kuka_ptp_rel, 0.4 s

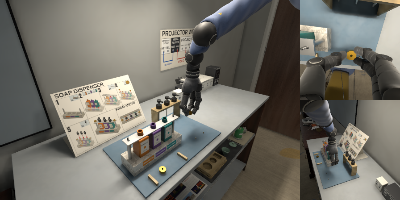R joints 128 14 -121 116 -56 24 -93, 639 27 959, 1 0 -100, 20 -98 1, 17, tips 0 -19 175, 15 19 177, -15 20 177. Torso joints 584. Base. Camera 165 552 1341, 77 -48 -42, -54 -84 -3

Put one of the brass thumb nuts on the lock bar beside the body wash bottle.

PTP_REL {A1 4.50, A2 -6.52, A3 0.01, A4 -4.04, A5 3.91, A6 5.92, A7 -38.53}
GRIP(1.9)
SET_torso({t1 -1.1})
